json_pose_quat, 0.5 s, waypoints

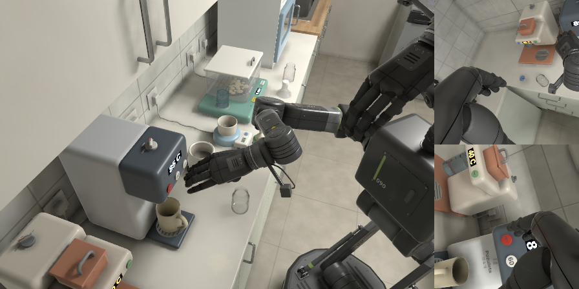R 599 -167 1219, 29 -47 -83, 96 9 28, 96, tips 15 -12 123, 21 106 124, 4 107 126, -13 107 122, -27 101 104. L 369 38 1517, 0 0 -100, -100 0 0, 96, tips 15 12 123, 21 -106 124, 4 -106 125, -13 -107 122, -28 -104 102. Camera 808 333 1878, -30 -66 -69, -91 41 0
{"right": {"position": [0.599, -0.167, 1.219], "rotation": [0.281, 0.671, 0.683, -0.071], "gripper": 0.096, "thumb": [0.015, -0.012, 0.123], "index": [0.021, 0.106, 0.124], "middle": [0.004, 0.107, 0.126], "ring": [-0.013, 0.107, 0.122], "little": [-0.027, 0.101, 0.104]}, "left": {"position": [0.369, 0.038, 1.517], "rotation": [0.001, 0.708, -0.707, 0.000], "gripper": 0.096, "thumb": [0.015, 0.012, 0.123], "index": [0.021, -0.106, 0.124], "middle": [0.004, -0.106, 0.125], "ring": [-0.013, -0.107, 0.122], "little": [-0.028, -0.104, 0.102]}}

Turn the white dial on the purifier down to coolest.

{"right": {"position": [0.622, -0.230, 1.318], "rotation": [0.232, 0.777, 0.585, 0.014], "little": [-0.028, 0.104, 0.102]}, "left": {"position": [0.368, 0.038, 1.518], "rotation": [0.000, 0.708, -0.706, 0.001]}}
